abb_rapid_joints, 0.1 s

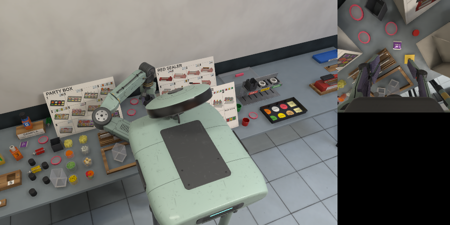R joints -58 105 70 115 -112 -101 -27, 636 -22 971, 2 0 -100, -57 -82 -1, 70. Torso joints 611. Base. Camera -506 277 2107, 65 -24 -72, -35 -94 0
MoveAbsJ [-57.5,105.0,70.0,114.7,-111.5,-100.7,-27.5], vmax, fine, tool0;
g_MoveTo 69.9;
Set_torso [611.2];
Set_base [0.0,0.0,0.0];

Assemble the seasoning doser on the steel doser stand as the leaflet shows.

MoveAbsJ [-65.4,105.0,70.8,114.9,-111.1,-100.0,-14.3], vmax, fine, tool0;
Set_base [0.0,-0.2,0.0];
